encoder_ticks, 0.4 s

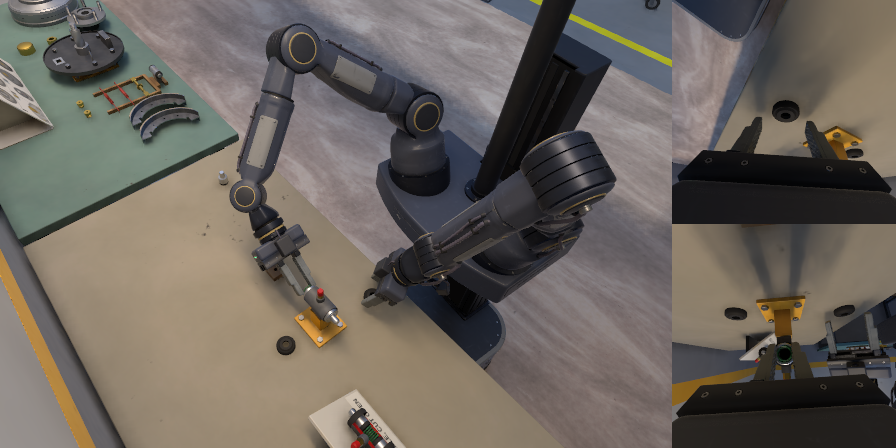R joints 11 51 16 90 32 49 62, 503 -9 90, -8 83 -56, -100 -9 0, 22. L joints -13 34 -1 135 -5 -6 -40, 363 55 33, 27 -39 -88, 82 57 0, 62. Torso joints 526. Base. Camera 751 431 946, -37 -50 -79, -82 57 2
2171,2630,2230,3077,2410,2609,2755,22,1900,2438,2042,3586,1987,1985,1590,62,526,0,0,2048

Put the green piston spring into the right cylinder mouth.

2172,2630,2229,3076,2409,2611,2756,36,1915,2465,2043,3584,1979,1961,1585,62,526,0,0,2048
